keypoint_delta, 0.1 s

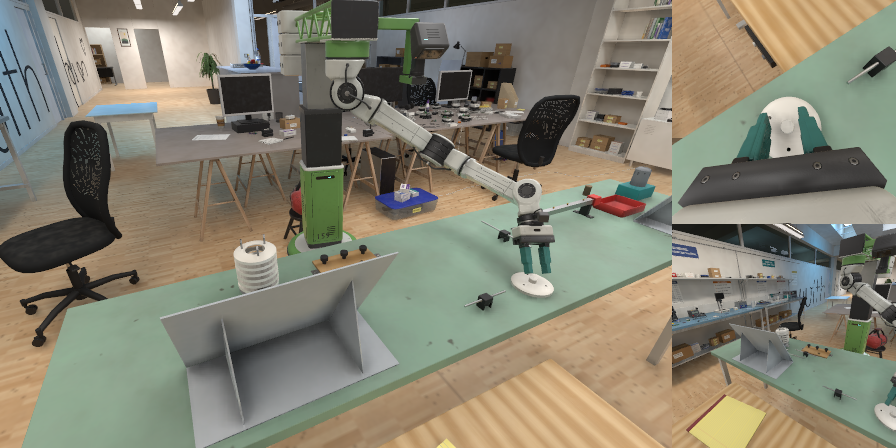R 567 554 806, 1 77 -64, -100 0 -2, 40. Base. Camera 616, 0 45 89, 100 0 0

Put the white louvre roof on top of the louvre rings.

R499518500 B500500500
